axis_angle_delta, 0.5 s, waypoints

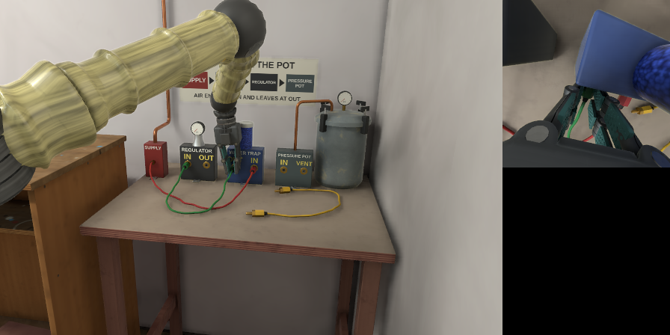R 924 -200 71, 7 -11 -99, 23 -97 12, 19. Base. Camera -254 -746 487, 88 36 -31, 38 -92 2

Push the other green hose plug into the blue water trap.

position: 0.0 0.0 0.0; rotation: 0.22 -0.97 0.00 1.5; gripper: 0.0
base: 0.1 0.0 0.1
